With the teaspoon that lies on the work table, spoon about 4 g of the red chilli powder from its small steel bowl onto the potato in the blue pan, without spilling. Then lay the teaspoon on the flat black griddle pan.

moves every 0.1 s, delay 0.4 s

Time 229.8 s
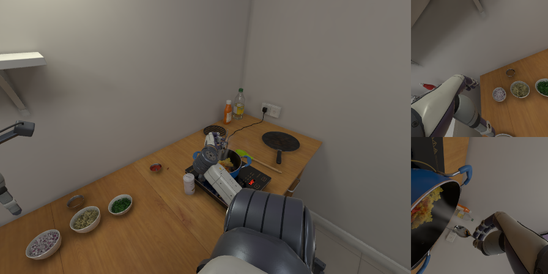C533 R521615412578522558441494581002t515539625i524555625m506555626r489543557l478541552e550634309 L382585312500600500589500454096t515512623i521394624m504394625r487393622l472396602e394566222 E437533

hold
hold
hold
hold
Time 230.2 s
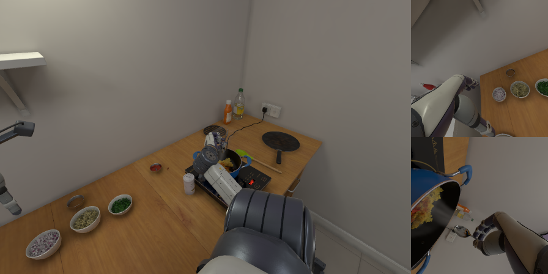C533 R521615412578522558441494581002t515539625i524555625m506555626r489543557l478541552e550634309 L382585312500600500589500454096t515512623i521394624m504394625r487393622l472396602e394566222 E437533

hold
hold
hold
hold
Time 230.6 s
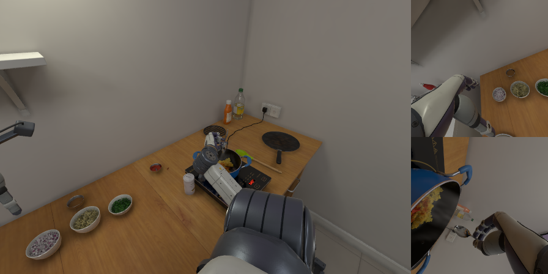C533 R521615412578522558441494581002t515539625i524555625m506555626r489543557l478541552e550634309 L382585312500600500589500454096t515512623i521394624m504394625r487393622l472396602e394566222 E437533

hold
hold
hold
hold
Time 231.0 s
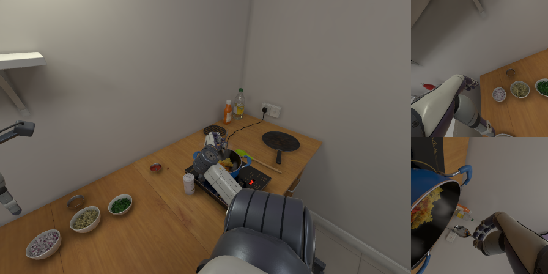C533 R521615412578522558441494581002t515539625i524555625m506555626r489543557l478541552e550634309 L382585312500600500589500454096t515512623i521394624m504394625r487393622l472396602e394566222 E437533

hold
hold
hold
hold
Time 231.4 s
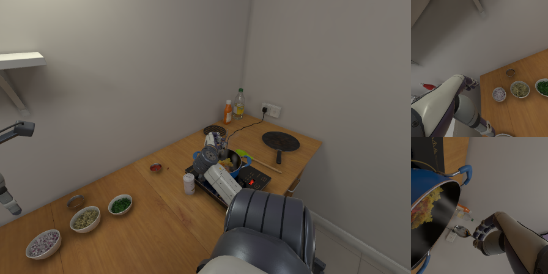C533 R521615412578522558441494581002t515539625i524555625m506555626r489543557l478541552e550634309 L382585312500600500589500454096t515512623i521394624m504394625r487393622l472396602e394566222 E437533

hold
hold
hold
hold
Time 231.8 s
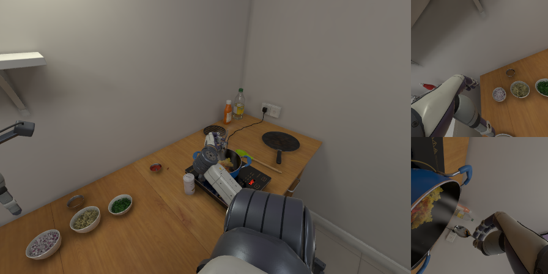C533 R521615412578522558441494581002t515539625i524555625m506555626r489543557l478541552e550634309 L382585312500600500589500454096t515512623i521394624m504394625r487393622l472396602e394566222 E437533

hold
hold
hold
hold
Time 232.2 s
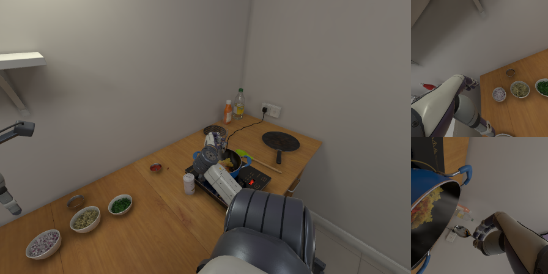C533 R521615412578522558441494581002t515539625i524555625m506555626r489543557l478541552e550634309 L382585312500600500589500454096t515512623i521394624m504394625r487393622l472396602e394566222 E437533

hold
hold
hold
hold
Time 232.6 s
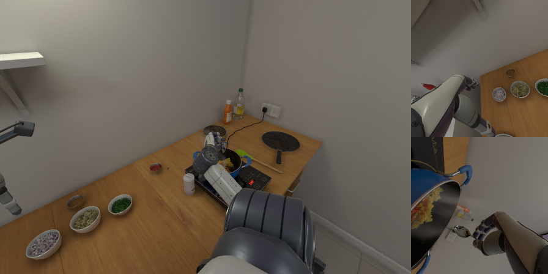C533 R521615412578522558441495581002t515539625i524555625m506555626r489543557l478541552e550634309 L382585312500600500589500454096t515512623i521394624m504394625r487393622l472396602e394566222 E437533

hold
hold
hold
hold
